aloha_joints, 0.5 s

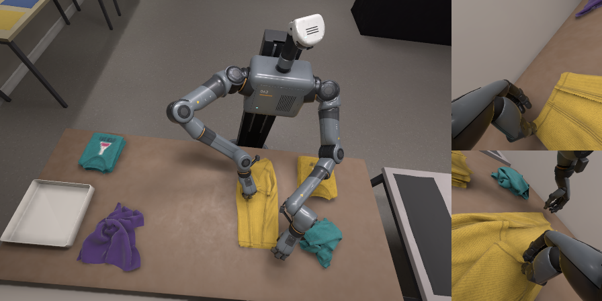R joints 78 62 -114 125 18 -43 91, 470 -69 26, -4 -2 -100, 88 47 -4, 0, tips 17 44 120, 24 57 124, 6 55 123, -13 53 121. L joints 50 25 -44 70 41 -58 19, 722 65 65, -1 -3 -100, -91 41 0, 28, tips 17 -25 124, 26 -69 125, 6 -69 125, -15 -69 121. Torso joints 651. Base. Camera 846 -233 1085, -50 2 -87, -8 99 7
[0.879, 0.429, -0.767, 1.221, 0.720, -1.005, 0.335, 0.29, 0.017, -0.025, 0.124, 0.026, -0.069, 0.125, 0.006, -0.069, 0.125, -0.015, -0.069, 0.121, 1.356, 1.088, -1.989, 2.186, 0.313, -0.742, 1.583, 0.00, 0.017, 0.044, 0.120, 0.024, 0.057, 0.124, 0.006, 0.055, 0.123, -0.013, 0.053, 0.121, 0.651, 0.000, 0.000, 0.000]

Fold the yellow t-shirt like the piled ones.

[0.878, 0.430, -0.767, 1.222, 0.720, -1.005, 0.336, 0.29, 0.017, -0.024, 0.124, 0.025, -0.069, 0.125, 0.006, -0.069, 0.125, -0.014, -0.068, 0.121, 1.373, 1.095, -1.985, 2.205, 0.336, -0.752, 1.575, 0.00, 0.020, 0.063, 0.112, 0.023, 0.041, 0.118, 0.006, 0.049, 0.121, -0.013, 0.051, 0.121, 0.651, 0.000, 0.000, 0.000]
